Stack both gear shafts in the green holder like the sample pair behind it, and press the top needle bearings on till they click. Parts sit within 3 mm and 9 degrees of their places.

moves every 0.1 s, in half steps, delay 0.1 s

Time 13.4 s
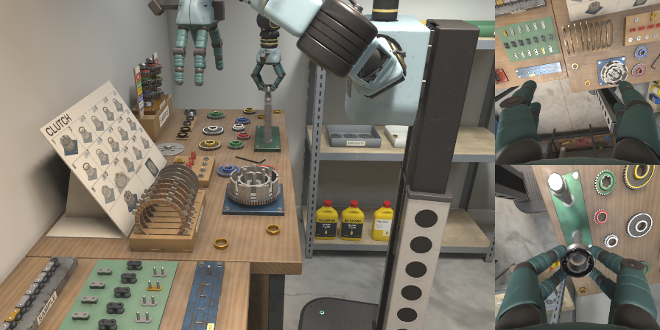C525 R523591619500600500404500529030t520478629i519524630m481524630r481477630e594539650 L480541452500600500524500597112t519566631i519434631m481434631r481566631e536520412

R502512501i501447455m501447455r501552457
R503508499500502500500i501447455m501447455r502552457
Ri501447455m501447455r502552457
Rt499536479i501447455m502447455r502552457
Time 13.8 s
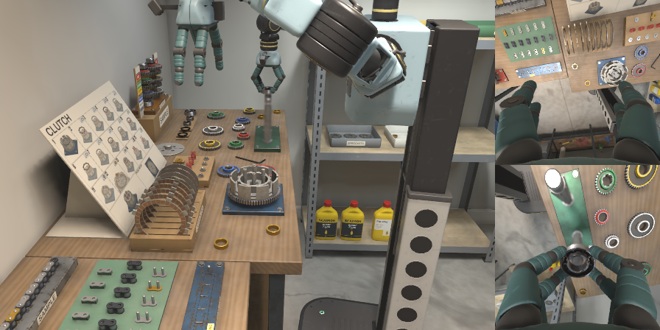C525 R523593619500600500405500530030t519478629i519524630m481524630r481477630e594539650 L480541452500600500524500597112t519566631i519434631m481434631r481566631e536520412

Ri502447455m502447455r502552457
Ri502447455m502447455r502552457
Ri502447455m502447455r502552457
Ri502447455m502447455r502552457
R503504499i502447455m502447456r502552457
R503508499502498501500i502447455m502447455r502552457
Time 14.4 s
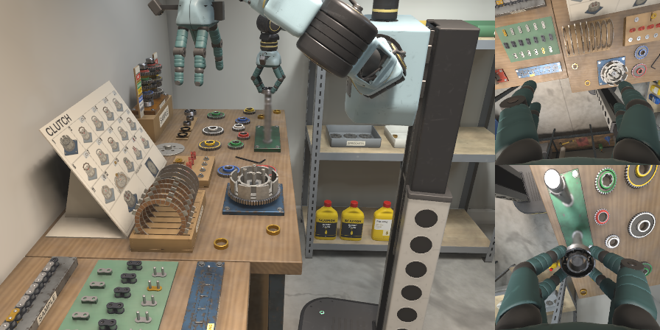C525 R523593619500600500405500530030t520478629i519524630m481524630r481477630e594539650 L480541452500600500524500597112t519566631i519434631m481434631r481566631e536520412

R503512499i502447455m502447455r502552457
R503512499t498536480i502447455m502447455r502552457
R503508499501500503500i502447455m502447455r502552457
R501504498i502447455m502447455r502552457
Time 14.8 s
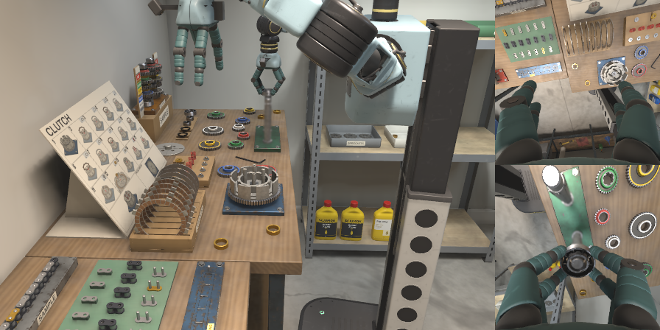C525 R523595619499600501404499529030t520478629i519524630m481524630r481477630e594540650 L480541452500600500524500597112t519566631i519434631m481434631r481566631e536520412

R503502499i502447455m502447455r502552457
R504500500500500500500i502447455m502447455r502552457
Ri502447455m502447455r502552457
R504500502i502447455m502447455r502552457
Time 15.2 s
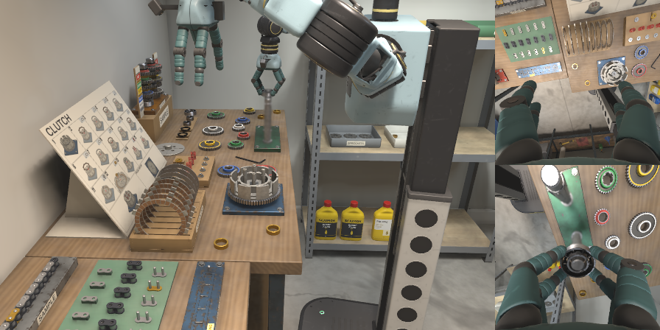C525 R523595619499600501404499529030t520478629i519524630m481524630r481477630e594540650 L480541452500600500524500597112t519566631i519434631m481434631r481566631e536520412

R504504502i502447455m502447455r502552457
R502506501i502447455m502447455r502552457
R502510501i502447455m502447455r502552457
R502512501i502447455m502447455r502552457
